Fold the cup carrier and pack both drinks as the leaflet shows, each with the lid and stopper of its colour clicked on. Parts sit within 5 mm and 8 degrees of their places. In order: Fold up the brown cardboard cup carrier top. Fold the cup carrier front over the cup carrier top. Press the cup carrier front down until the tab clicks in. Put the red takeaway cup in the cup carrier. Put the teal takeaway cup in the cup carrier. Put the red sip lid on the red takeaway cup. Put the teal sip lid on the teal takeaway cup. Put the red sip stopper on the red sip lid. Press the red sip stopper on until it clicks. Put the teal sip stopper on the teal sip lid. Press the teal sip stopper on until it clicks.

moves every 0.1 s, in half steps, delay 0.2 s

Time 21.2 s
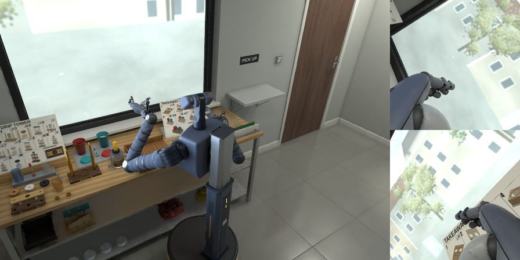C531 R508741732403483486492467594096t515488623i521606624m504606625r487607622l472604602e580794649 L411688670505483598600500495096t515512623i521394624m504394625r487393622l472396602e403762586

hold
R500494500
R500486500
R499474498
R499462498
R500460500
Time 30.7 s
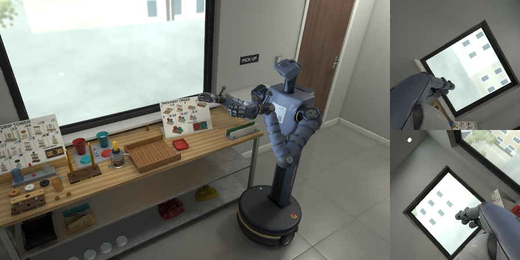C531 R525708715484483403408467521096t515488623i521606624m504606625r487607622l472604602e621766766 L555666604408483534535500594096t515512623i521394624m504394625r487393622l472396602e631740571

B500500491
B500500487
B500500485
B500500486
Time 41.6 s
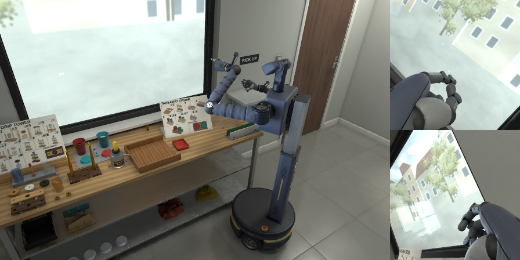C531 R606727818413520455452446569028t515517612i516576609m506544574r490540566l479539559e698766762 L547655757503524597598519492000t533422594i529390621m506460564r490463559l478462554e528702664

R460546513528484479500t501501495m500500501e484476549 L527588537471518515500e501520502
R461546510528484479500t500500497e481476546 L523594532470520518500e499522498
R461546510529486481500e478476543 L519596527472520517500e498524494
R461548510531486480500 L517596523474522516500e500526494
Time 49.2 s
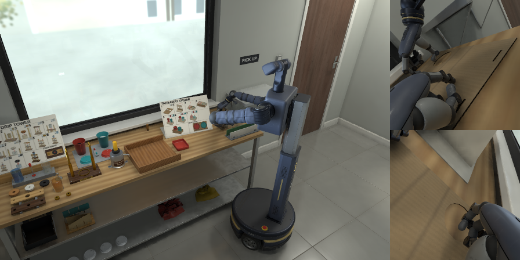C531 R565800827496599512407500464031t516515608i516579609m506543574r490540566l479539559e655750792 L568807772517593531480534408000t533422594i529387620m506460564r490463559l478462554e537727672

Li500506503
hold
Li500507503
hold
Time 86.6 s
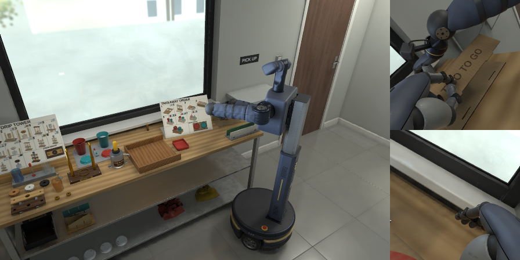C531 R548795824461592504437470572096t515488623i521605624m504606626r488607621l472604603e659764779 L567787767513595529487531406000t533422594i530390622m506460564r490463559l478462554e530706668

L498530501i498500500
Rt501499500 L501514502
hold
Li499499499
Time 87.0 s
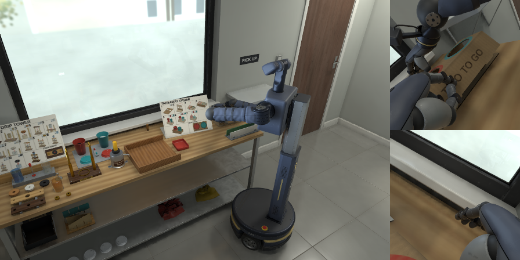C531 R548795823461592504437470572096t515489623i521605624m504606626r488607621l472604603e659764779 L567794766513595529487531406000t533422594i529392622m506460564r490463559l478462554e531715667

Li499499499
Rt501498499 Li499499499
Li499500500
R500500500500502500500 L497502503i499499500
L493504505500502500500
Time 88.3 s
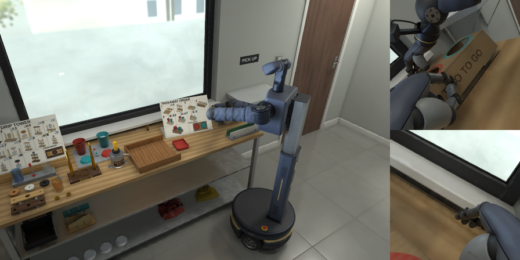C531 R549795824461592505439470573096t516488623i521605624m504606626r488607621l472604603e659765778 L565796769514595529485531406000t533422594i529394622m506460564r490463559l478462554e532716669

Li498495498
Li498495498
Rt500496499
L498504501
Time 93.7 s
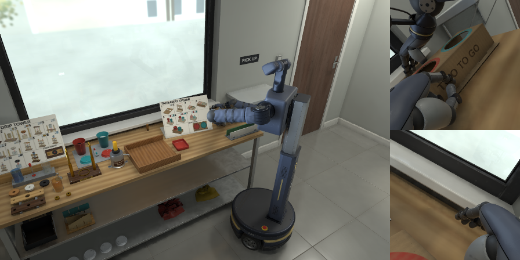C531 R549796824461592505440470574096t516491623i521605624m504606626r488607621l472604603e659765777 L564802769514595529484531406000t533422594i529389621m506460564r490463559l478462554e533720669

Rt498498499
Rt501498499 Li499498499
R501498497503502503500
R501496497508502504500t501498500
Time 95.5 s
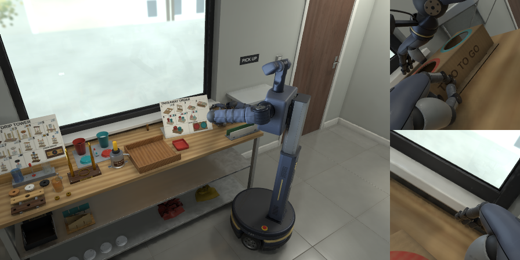C531 R549794823457589514442461571096t516489622i521605624m504606626r488607621l472604603e660767774 L564802769514595529483531407000t533422594i529390621m506460564r490463559l478462554e533721669

R495486515t502498500e496488517 L505490485
R493468520t499500502 L512476474i501501500
R494444519t497501502 L511458466i501502501
R496426512t499501501 L504442460500498500500i501502501
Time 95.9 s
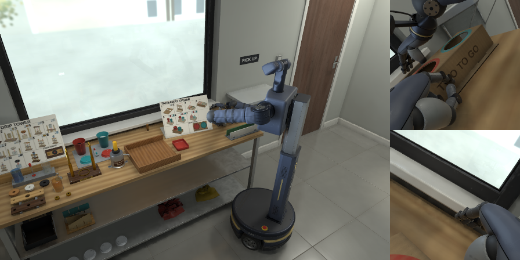C531 R548793825457589514442461571096t518486621i521605624m504606626r488607621l472604603e660766775 L564801767514595529484531406000t533422594i527388620m506460564r490463559l478462554e532720667

R507416514499502503500t499501501 L479446456504494500500
R524418519497506503500 L448460458510488503500
R547424529495512504500 L424474452512484504500
R565430537494516507500 L414484442513482506500
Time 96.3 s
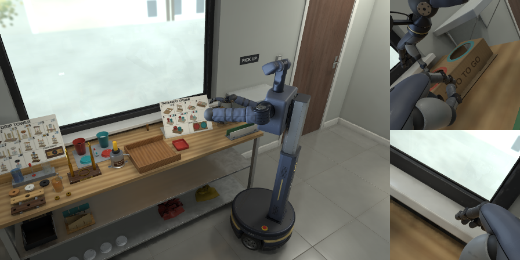C531 R548778828457589514443461572096t516487623i521605624m504606626r488607621l472604603e659762781 L564790759512594531486532406000t533422594i528390621m506460564r490463559l478462554e527713658

R577436541495518508500 L416490431515482507500
R582436542493520509500 L424492422515480507500
R582436542492520507500e552476519 L429494413515480505500
R581436540492520507500 L436498409515480505500
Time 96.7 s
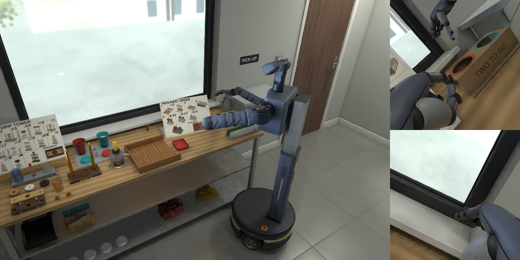C531 R561763836454587516453461579096t515488623i521605624m504606626r488607621l472604603e667758785 L546786747504591541496541409000t533422594i528390621m506460564r490463559l478462554e524719635

R582438542492520507500 L443502404517480506500
R582438542493520509500 L450504401517480506500
R574442538494518507500 L460506406515482505500e569542395
R563450532494514507500 L471506417512484504500e569536416
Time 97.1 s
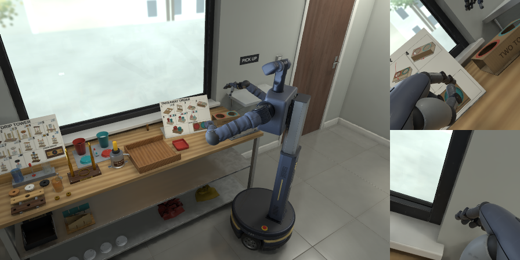C531 R579749845451586518468464588096t515488623i521605624m504606626r488607621l472604603e678753789 L531785728493585551508552415000t533422594i528390621m506460564r490463559l478462554e532730608

R557456532496514506500 L476506426510486505500e577542426
R554460529495514504500 L482510430510488505500
R551460528495514504500 L487512430510488505500
R550460526495512504500 L489512431510486503500
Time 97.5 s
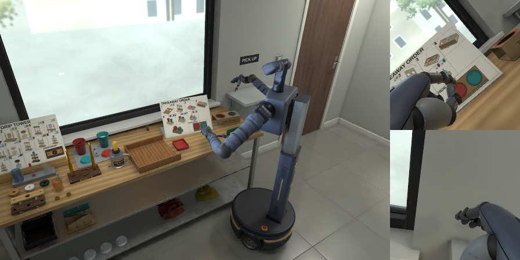C531 R594737853449583520481466592096t515488623i521605624m504606626r488607621l472604603e685749790 L524785710483580558516560422000t533422594i528390621m506460564r490463559l478462554e547738588

R553458527496512506500 L494514427510486503500
R558456529496514506500 L500516421512484504500
R558458529493514505500 L506520414512484504500
R548462525495512504500 L518526410512482504500
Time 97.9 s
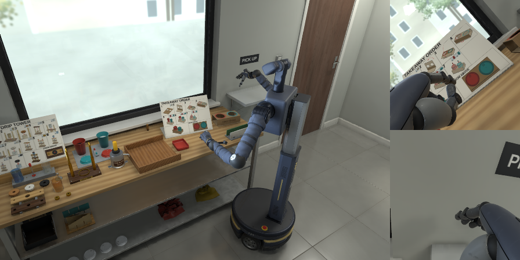C531 R605728859447582522491469595096t515488623i521605624m504606626r488607621l472604603e688746792 L521787694475575561521566428000t533422594i528390621m506460564r490463559l478462554e568748577

R532472518497510503500 L525530414513482506500
R516486509 L523524436510486505500e616530518
L515516465505492502500e568516515
L506508487
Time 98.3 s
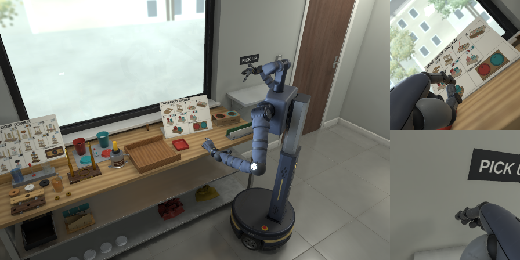C531 R615720864447581524501473596096t515488623i521605624m504606626r488607621l472604603e690742793 L524791676465568564526573437000t533422594i528390621m506460564r490463559l478462554e599757574

R498502501 L501504497
hold
hold
hold
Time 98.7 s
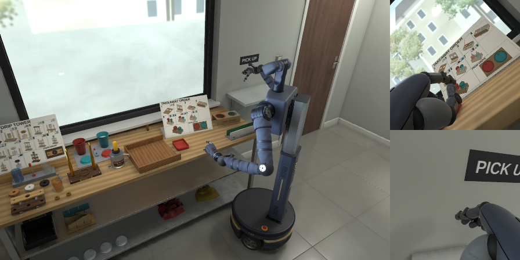C531 R616720865447581524501473596096t515488623i521605624m504606626r488607621l472604603e690742794 L526793671462566565527575440000t533422594i528390621m506460564r490463559l478462554e608759576

hold
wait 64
B500500501
B500500505
B500500513
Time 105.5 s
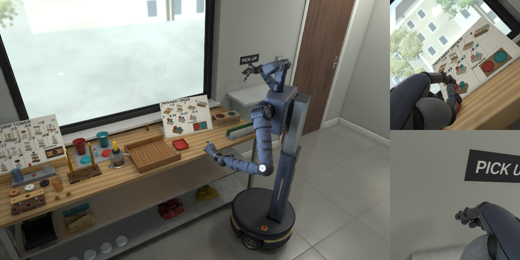C531 R616720865447581524501473596096t515488623i521605624m504606626r488607621l472604603e690742794 L526793671462566565528575440000t533422594i528390621m506460564r490463559l478462554e608759576

B500500524
R497500499 L499500498 B500500533
B500500541
R497500499 L501500497 B500500548
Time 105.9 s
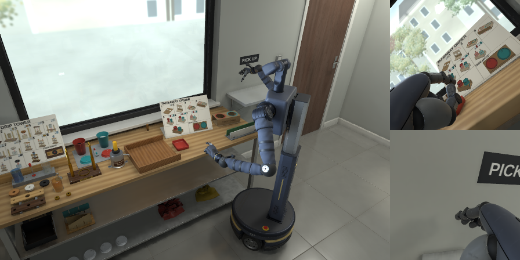C531 R606720863446581521497473596096t515488623i521605624m504606626r488607621l472604603e685742795 L526793665459566563530575441000t533422594i528390621m506460564r490463559l478462554e611759575

R497500499 L501500497 B500500555
L499500498500498500500 B500500562
B500500568
R499498498 B500500572
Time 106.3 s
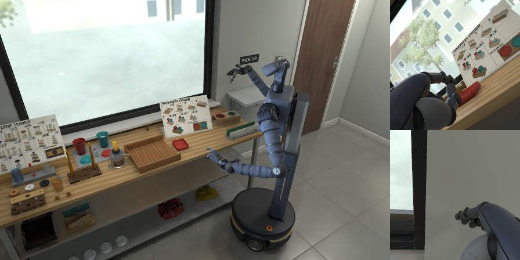C531 R577720854443581513482473594096t515488623i521605624m504606626r488607621l472604603e667742799 L529793646449566556539575447000t533422594i528390621m506460564r490463559l478462554e625759570

R499498498 B500500576
L502500499 B500500579
B500500581
B500500581
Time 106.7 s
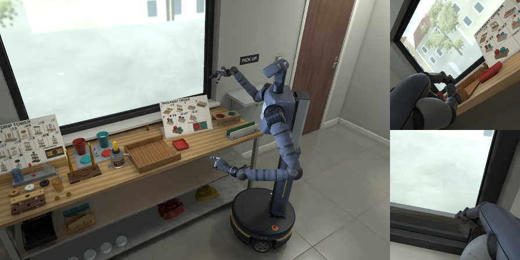C531 R538720833442581500461473588096t515488623i521605624m504606626r488607621l472604603e639742800 L537793619438566542550575457000t533422594i528390621m506460564r490463559l478462554e648759568

R499500498 B500500581
B500500580
B500500577
B500500573
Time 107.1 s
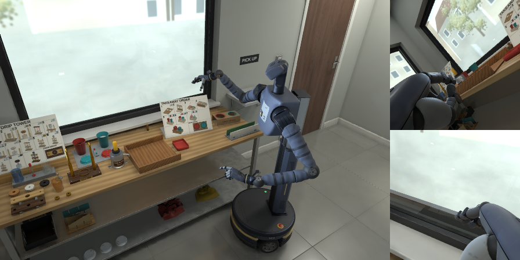C531 R502720801444581485441473576096t515488623i521605624m504606626r488607621l472604603e608742793 L553793593430566526559575471000t533422594i528390621m506460564r490463559l478462554e673759571

B500500569
R501500502 B500500564
B500500557
R501500502 B500500550
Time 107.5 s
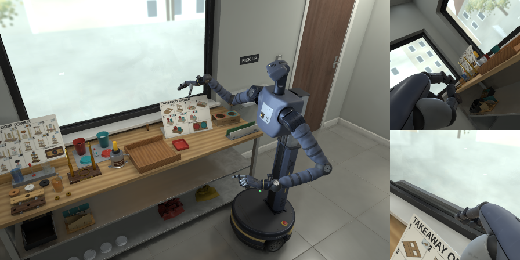C531 R477720765448581474426473561096t515488623i521605624m504606626r488607621l472604603e581742781 L573793574426566510564575484000t533422594i528390621m506460564r490463559l478462554e695759579

L498500501 B500500543
R501498504 B500500535
B500500525
R501500502 B500500516
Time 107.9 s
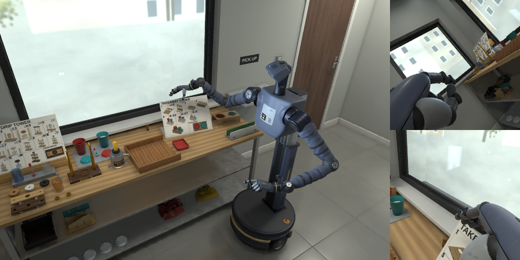C531 R465720740452581466418473550096t515488623i521605624m504606626r488607621l472604603e565742769 L587793564425566499566575494000t533422594i528390621m506460564r490463559l478462554e709759587

R501502504 L498498501 B500500508
B503500502
B509500500
B516500500
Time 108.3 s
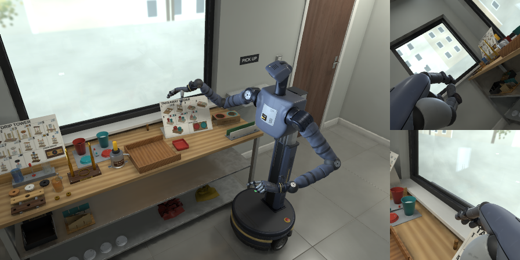C531 R463720732454581464416473546096t515488623i521605624m504606626r488607621l472604603e560742764 L592793562425566496566575497000t533422594i528390621m506460564r490463559l478462554e714759590

B523500501
B530500502
B536500503
B542500504
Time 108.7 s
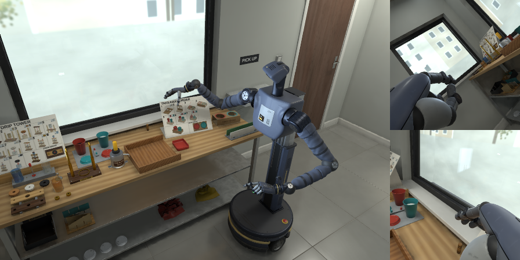C531 R456720728454581464416472546096t515488623i521605624m504606626r488607621l472604603e554742761 L585793558425566496566575497000t533422594i528390621m506460564r490463559l478462554e708759587

B548500505
B554500505
L497502499 B558500505
B562500505
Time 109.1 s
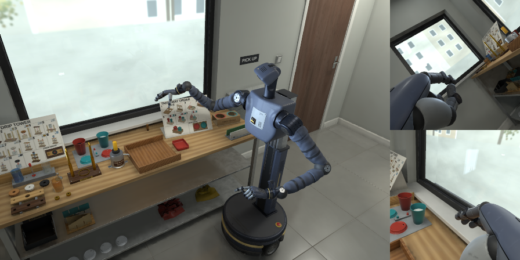C531 R439720716454581464415472545096t515488623i521605624m504606626r488607621l472604603e538742751 L570793547425566495566575497000t533422594i528390621m506460564r490463559l478462554e693759579

B565500506
B568501506
B570501506
R499500498 B572500505
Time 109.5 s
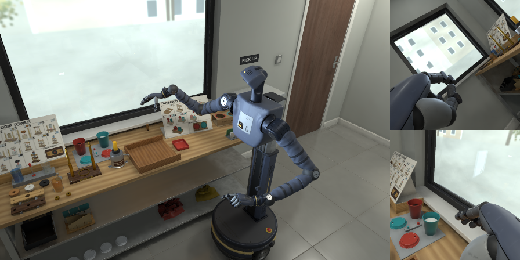C531 R414720699455581463414473544096t515488623i521605624m504606626r488607621l472604603e514742736 L548793532425566494566575499000t533422594i528390621m506460564r490463559l478462554e672759566

B573500504
B572501506
B571501507
B569500505
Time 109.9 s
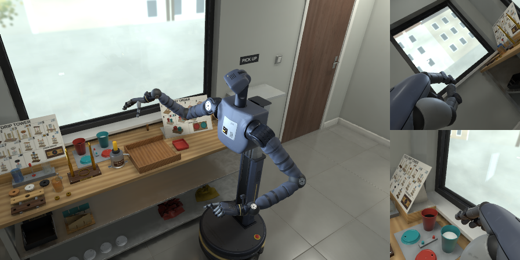C531 R386720679456581462414473542096t515488623i521605624m504606626r488607621l472604603e485742718 L523793515425566492566575500000t533422594i528390621m506460564r490463559l478462554e646759550

B567500504
B564500505
B560500506
B555500505
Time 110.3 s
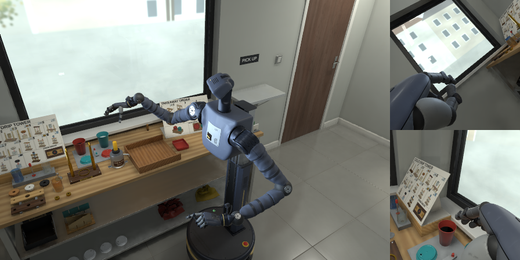C531 R360720659456581461413473541096t515488623i521605624m504606626r488607621l472604603e458742699 L500793497426566491566575501000t533422594i528390621m506460564r490463559l478462554e622759535

B551500505
B546500504
B539500503
B533500503
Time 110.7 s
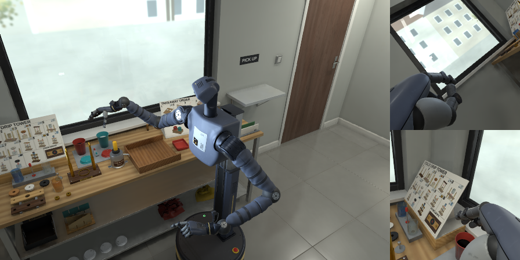C531 R340720643457581461412473540096t515488623i521605624m504606626r488607621l472604603e437742684 L481793483426566490566575502000t533422594i528390621m506460564r490463559l478462554e603759522

B526500502
B519500502
B512500501
B506500500
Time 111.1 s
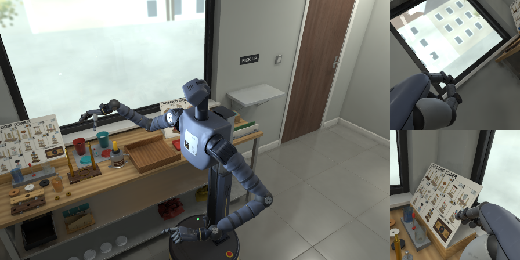C531 R328720634457581461412473539096t515488623i521605624m504606626r488607621l472604603e424742675 L471793475426566490566575502000t533422594i528390621m506460564r490463559l478462554e591759514

hold
hold
hold
hold
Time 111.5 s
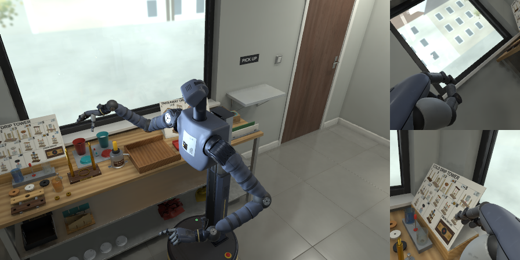C531 R326720633457581460412473539096t515488623i521605624m504606626r488607621l472604603e421742673 L470793474426566489566575502000t533422594i528390621m506460564r490463559l478462554e589759513

hold
hold
hold
hold
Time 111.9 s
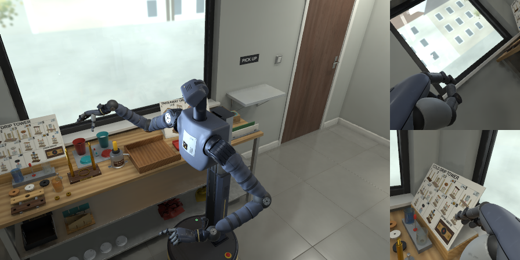C531 R326720633457581460412473539096t515488623i521605624m504606626r488607621l472604603e421742673 L470793474426566490566575502000t533422594i528390621m506460564r490463559l478462554e589759513

hold
hold
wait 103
R493510509497504499500
R486522520496508500500
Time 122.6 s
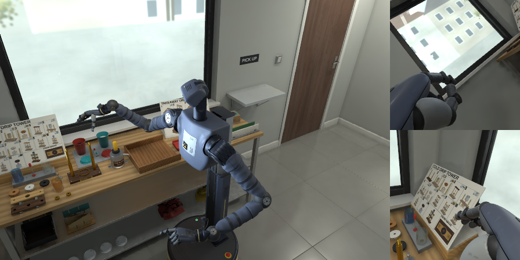C531 R327720633457581460412473539096t515488623i521605624m504606626r488607621l472604603e421742673 L470793474426566490566575502000t533422594i528390621m506460564r490463559l478462554e589759513

R475538535493514498500
R463552550490520495500
R455566562488524496500
R453572567486526497500
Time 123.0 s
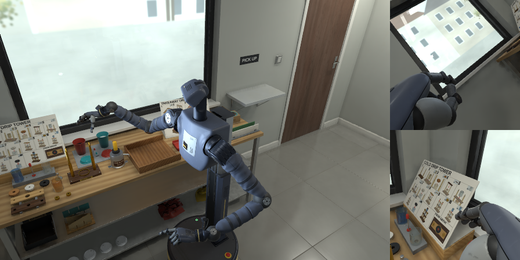C531 R322726639455580460415476547096t515488623i521605624m504606626r488607621l472604603e422745672 L470793474426566490566575502000t533422594i528390621m506460564r490463559l478462554e589759513

R451574568485528495500
R451572568485528495500
R451572568486528497500e491506482
R451572568486530497500e485500482
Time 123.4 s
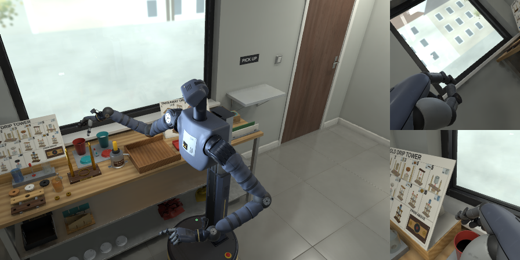C531 R312741653451578461425485565096t515488623i521605624m504606626r488607621l472604603e423749668 L470793474426566490566575502000t533422594i528390621m506460564r490463559l478462554e589759513

R453570567488530496500
R453566563488526496500
R460556552490522497500
R472542538493518498500
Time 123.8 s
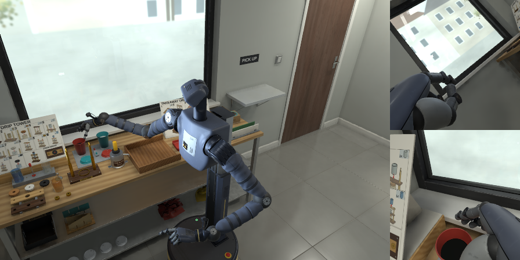C531 R301757668445576464440495580096t515488623i521605624m504606626r488607621l472604603e420750664 L470793474426566490566575502000t533422594i528390621m506460564r490463559l478462554e589759513

R485522523496512500500
R493508511
R497502503500502500500
hold
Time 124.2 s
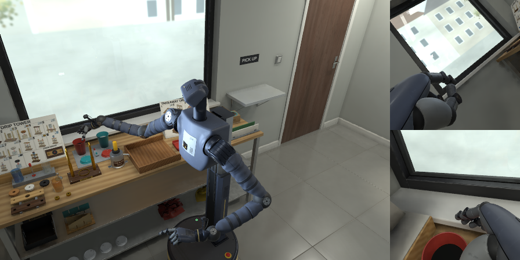C531 R295765675443574466449500586096t515488623i521605624m504606626r488607621l472604603e415747660 L470793474426566490566575502000t533422594i528390621m506460564r490463559l478462554e589759513

hold
hold
hold
hold
R500498500
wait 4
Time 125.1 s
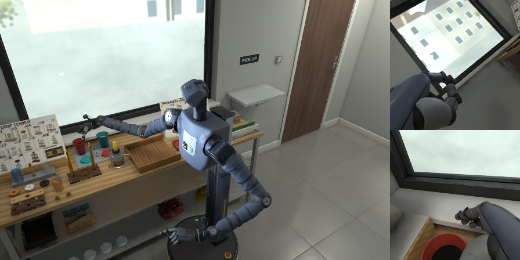C531 R295765675443574466449500586096t515488623i521605624m504606626r488607621l472604603e414747660 L470793474426566490566575502000t533422594i528390621m506460564r490463559l478462554e589759513

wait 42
R496516495
R491532493
R486546490
R484550491
R489544493
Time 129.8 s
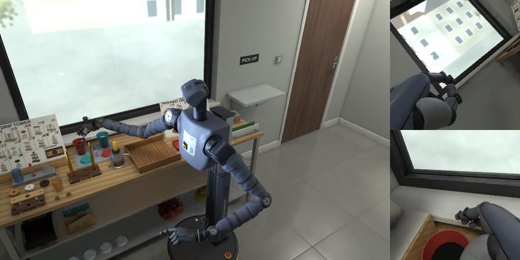C531 R294770674443574466449500586096t515488623i521605624m504606626r488607621l472604603e413747658 L470793474426566490566575502000t533422594i528390621m506460564r490463559l478462554e589759513

R494532496
R497518497
hold
hold
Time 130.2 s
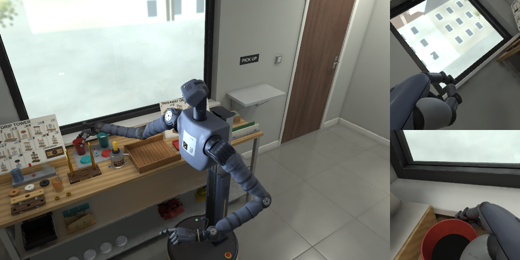C531 R291778673443574466449500586096t515488623i521605624m504606626r488607621l472604603e412747655 L470793474426566490566575502000t533422594i528390621m506460564r490463559l478462554e589759513

Rt500510502i500496501m500496500r500495500l500497502
Rt500518502i500488501m500488500r500488500l500491505
Ri500491501r500488500
Rt500499500i500504499m500489500r500488500l500491504
R501500502t500501500i500502500m499501500r500497500l500499501
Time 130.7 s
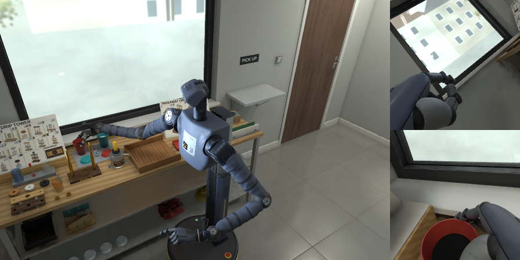C531 R291778673443574466449500586090t515496624i521600626m504601626r488601621l472600605e411747655 L470793474426566490566575502000t533422594i528390621m506460564r490463559l478462554e589759513

Rt500506501i500495501m500502500
Rt500515501i499490502m500501500
Rt501518501m500498500
Rt501519501i499495500
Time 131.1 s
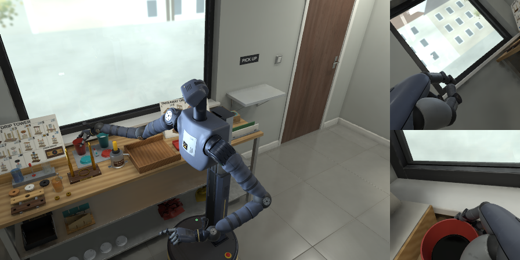C531 R291778673443574466449500586085t515498624i521600626m504596626r488592621l472593608e411747655 L470793474426566490566575502000t533422594i528390621m506460564r490463559l478462554e589759513

Rt501517501
hold
hold
hold
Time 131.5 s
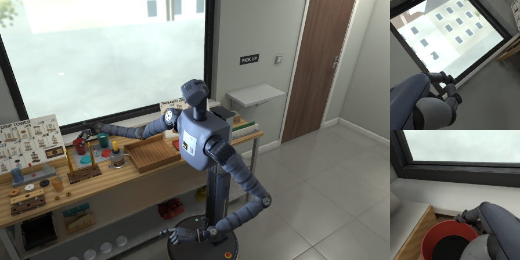C531 R291778673443574466449500586079t515501625i521598627m504594626r488593621l473593608e411747655 L470793474426566490566575502000t533422594i528390621m506460564r490463559l478462554e589759513

R500496500
R503488501
R508470505500502500500
R518450508t502512500i500496500
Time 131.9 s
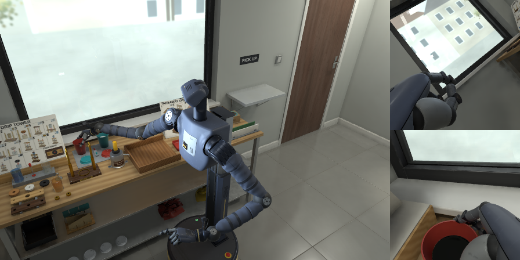C531 R292778673443575466449500586077t515503625i521597627m504594626r488593621l472593608e411747655 L470793474426566490566575502000t533422594i528390621m506460564r490463559l478462554e589759513

R530430512501504502500
R538416516500508500500
R544406520500508500500e521498533
R546402521500508500500e518492536
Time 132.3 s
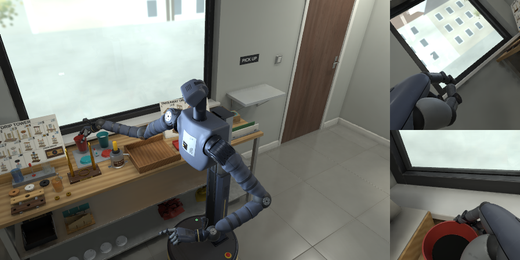C531 R295769675442575467451500587076t514504625i520596627m504594626r488593621l472594608e415748658 L469793474426566490566575502000t533422594i528390621m506460564r490463559l478462554e589759513

R549400522500508500500
R551400522500508500500
R549404522500508500500
R544410520500508500500
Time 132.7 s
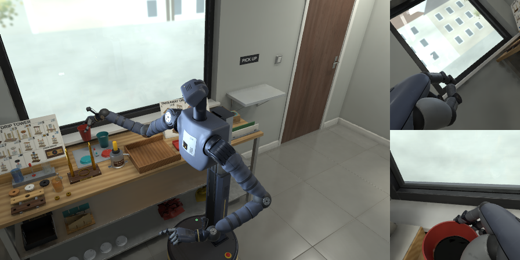C531 R305749679440574471457500590075t514504625i520596627m504594626r488593621l472594608e418748665 L470793474426566490566575502000t533422594i528390621m506460564r490463559l478462554e589759513

R536426516500506500500
R526446514500504500500
R516466509
R508482504
